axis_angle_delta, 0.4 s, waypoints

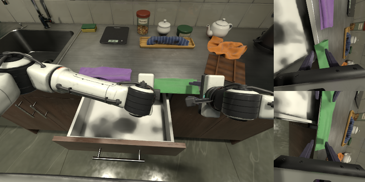R 485 -217 924, 70 1 -71, 71 -1 70, 50. L 483 -37 923, 69 -17 -70, 71 0 70, 50. Base. Head 3 52. Camera 145 4 1343, 61 3 -79, 5 -100 0

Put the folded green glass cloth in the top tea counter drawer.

right position: 0.2 0.0 -0.2; rotation: -0.02 0.62 0.78 0.1; gripper: 4.6
left position: 0.2 0.0 -0.2; rotation: -0.44 -0.72 -0.54 0.1; gripper: 4.6
head: -0.1 -0.1
